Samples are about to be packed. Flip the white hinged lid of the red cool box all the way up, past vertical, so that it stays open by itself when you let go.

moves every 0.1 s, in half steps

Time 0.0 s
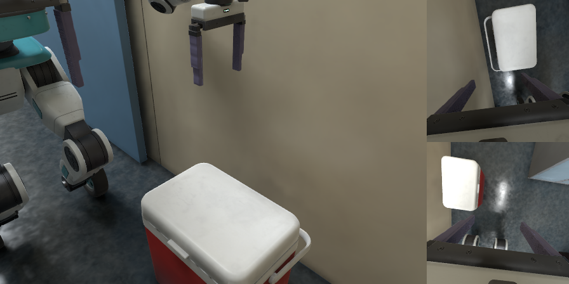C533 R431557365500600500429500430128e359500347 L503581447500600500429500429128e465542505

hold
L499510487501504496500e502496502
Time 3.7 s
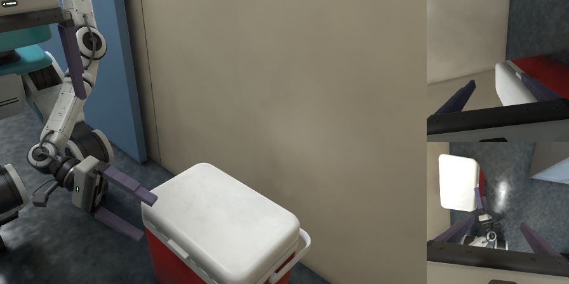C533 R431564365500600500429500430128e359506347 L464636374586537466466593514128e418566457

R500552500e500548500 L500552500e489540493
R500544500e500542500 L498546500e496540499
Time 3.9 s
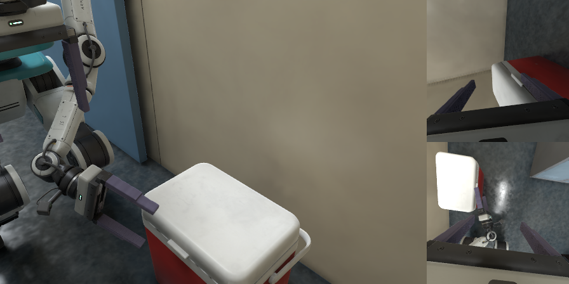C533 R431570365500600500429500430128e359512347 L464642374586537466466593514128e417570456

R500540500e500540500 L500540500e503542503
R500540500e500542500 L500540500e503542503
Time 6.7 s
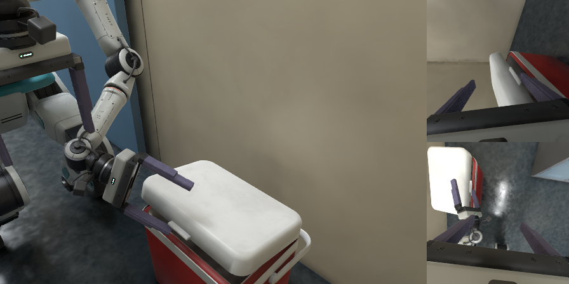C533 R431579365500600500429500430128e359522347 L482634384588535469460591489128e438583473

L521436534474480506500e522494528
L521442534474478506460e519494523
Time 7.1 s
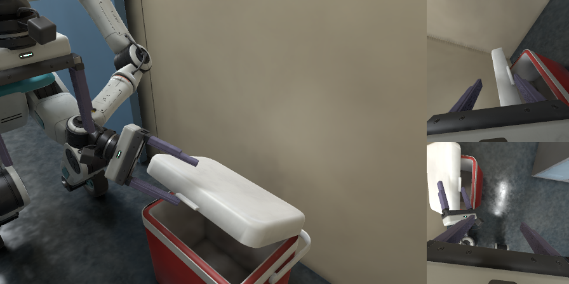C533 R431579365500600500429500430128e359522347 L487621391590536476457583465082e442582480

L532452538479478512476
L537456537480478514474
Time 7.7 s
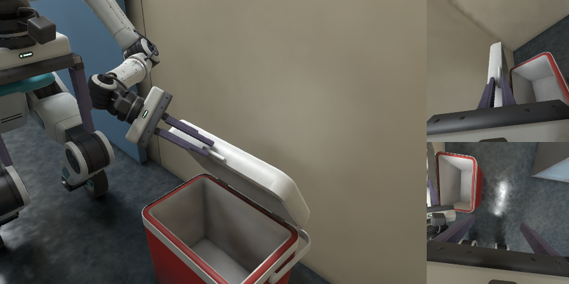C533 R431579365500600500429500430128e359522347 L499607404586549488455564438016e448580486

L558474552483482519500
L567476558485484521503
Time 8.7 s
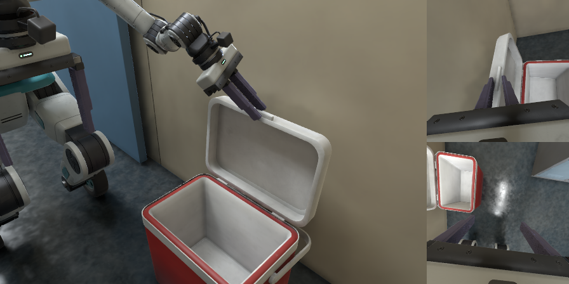C533 R431579365500600500429500430128e359522347 L530600432566575492456530416023e459571504

L525508524496496509500
L515506516497498505500
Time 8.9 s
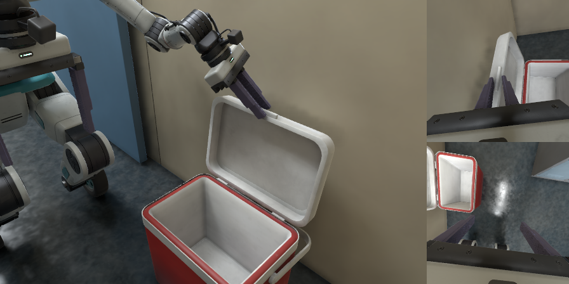C533 R431579365500600500429500430128e359522347 L533601435563578492456527414023e460570505

L506502508
hold
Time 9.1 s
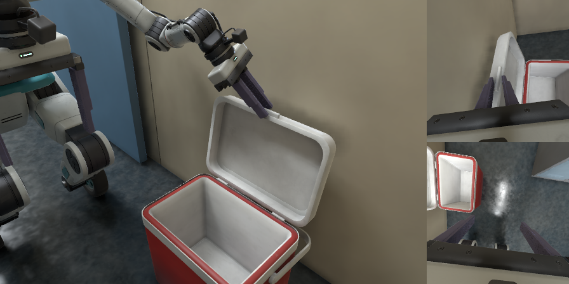C533 R431579365500600500429500430128e359522347 L534601436562578492456526414023e460570506

hold
L500500500500500500524
hold
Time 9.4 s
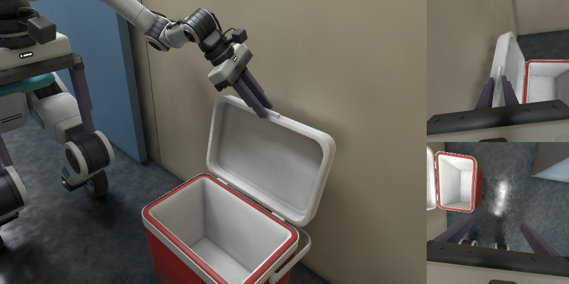C533 R431579365500600500429500430128e359522347 L534601436562578492456526414023e460570506

hold
hold
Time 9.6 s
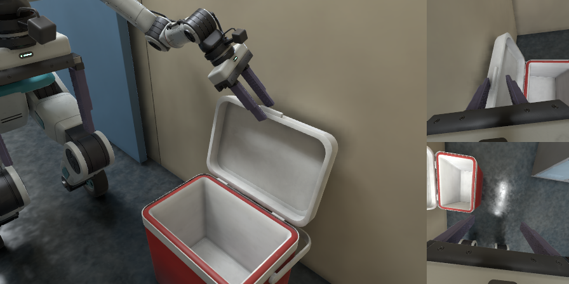C533 R431579365500600500429500430128e359522347 L535601436562578492456526414047e460570506

L498500498
hold
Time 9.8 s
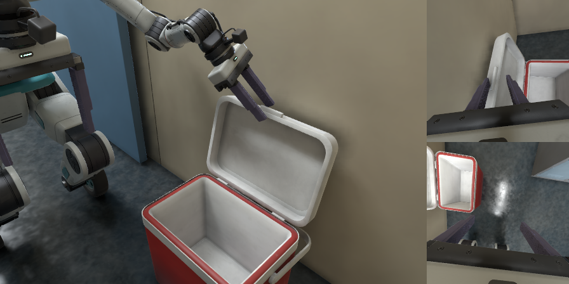C533 R431579365500600500429500430128e359522347 L534601436562578492456526414047e460570506

L494494499
L484482500
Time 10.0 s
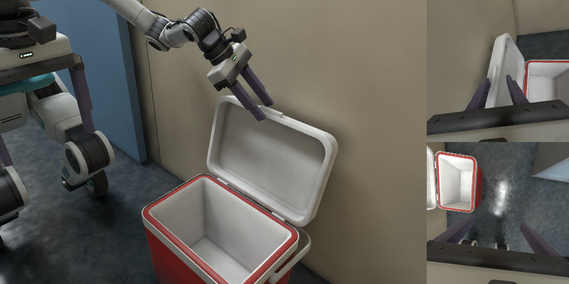C533 R431579365500600500429500430128e359522347 L533600436562578492456526414047e460570506

L472464504
L462446504
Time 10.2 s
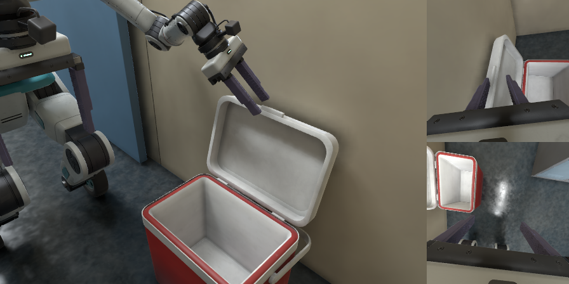C533 R431579365500600500429500430128e359522347 L530596436562578492456526414047e460570507

L456430502500498500540
L452424501500498500540
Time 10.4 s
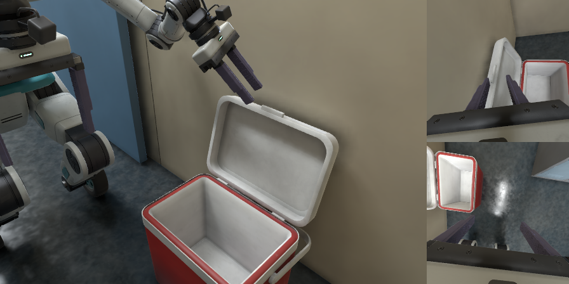C533 R431579365500600500429500430128e359522347 L525587437562578492456526414047e461569506

L455426500500500500540
L461436499500500500540
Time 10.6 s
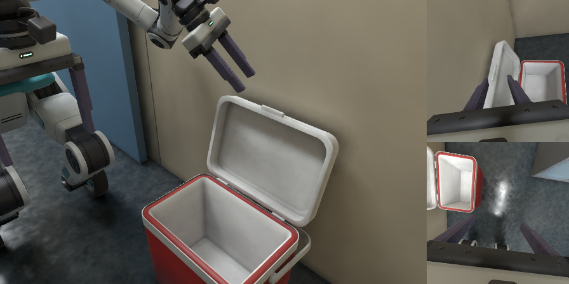C533 R431579365500600500429500430128e359522347 L520579437563577491456526414063e463568505

L473454500500500502540
L488478499502500502540
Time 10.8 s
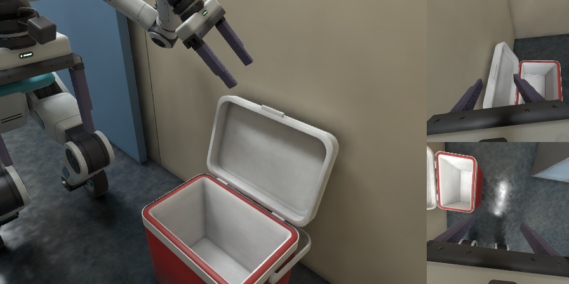C533 R431579365500600500429500430128e359522347 L517575437562578491456526414087e464567503

L498496500502500500540
L500502500500498500540
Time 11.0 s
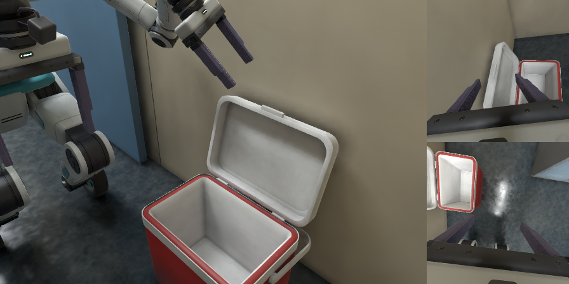C533 R431579365500600500429500430128e359522347 L517575437562578492456526414108e464566502

L500500500500498500531
L500500500500500500500
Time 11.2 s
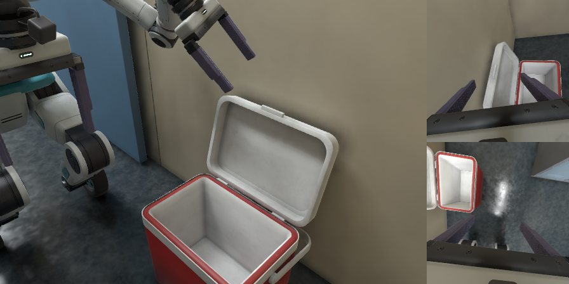C533 R431579365500600500429500430128e359522347 L517575436562578492456526414127e464566502

hold
hold
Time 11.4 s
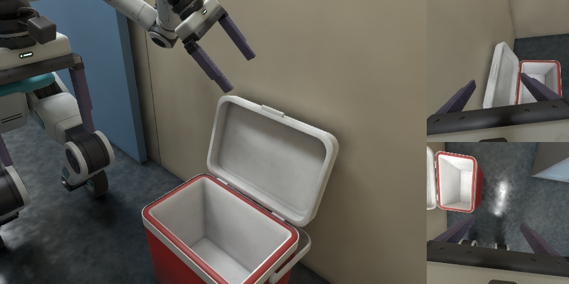C533 R431579365500600500429500430128e359522347 L517575436562578492456526414128e464566502

hold
hold
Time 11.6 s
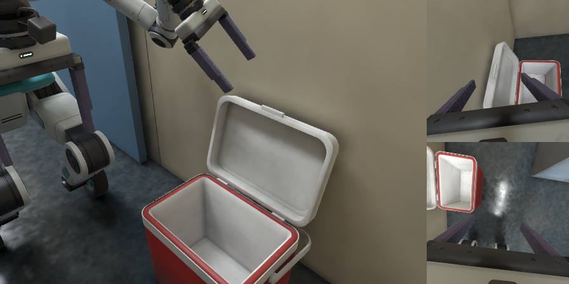C533 R431579365500600500429500430128e359522347 L517575436562578492456526414128e464566502

hold
hold
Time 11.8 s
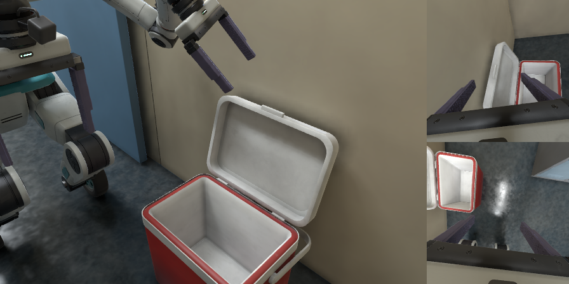C533 R431579365500600500429500430128e359522347 L517575437562578492456526414128e464566502

hold
hold
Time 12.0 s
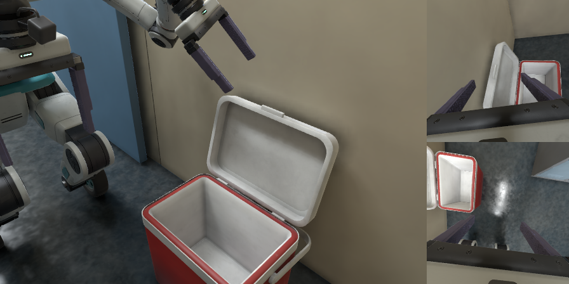C533 R431579365500600500429500430128e359522347 L517575437562578492456526414128e464566502

done
